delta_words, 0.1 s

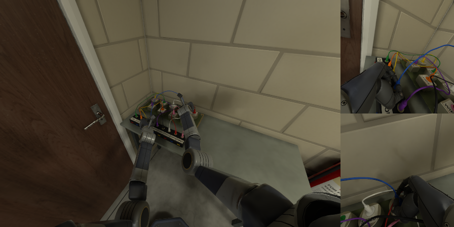R 104 549 704, -35 66 66, 86 -4 50, 2, tips 18 34 107, 20 56 108, 6 45 63, -10 43 56, -22 42 51. L -130 572 570, 39 55 74, 86 7 -50, 1, tips 19 -35 107, 18 -57 108, 7 -45 63, -10 -43 56, -22 -41 51. Base. Camera 625, 0 66 75, 100 0 0

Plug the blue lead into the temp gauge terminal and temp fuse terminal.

R right 0 tipaway 0 close 2t500514493i501488492m500500501r500500500l500500500 L right 0 tipaway 0 close 1t500492495i501508495m500500501r499500500l500500501 B500500500
